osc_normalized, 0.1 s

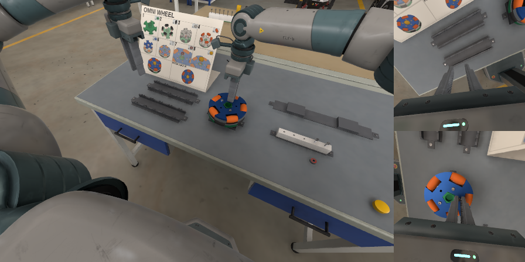R 622 135 93, 1 0 -100, 100 -3 1, 8. L 510 475 183, 0 0 -100, -30 -95 0, 35. Base. Camera 123 37 523, 54 27 -80, 45 -89 0

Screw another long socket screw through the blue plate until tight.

[0.006, 0.000, -0.006, -0.007, 0.007, -0.007, 0.66, 0.000, 0.000, 0.000, 0.000, 0.000, 0.000, 0.46, 0.000, 0.000, 0.000]
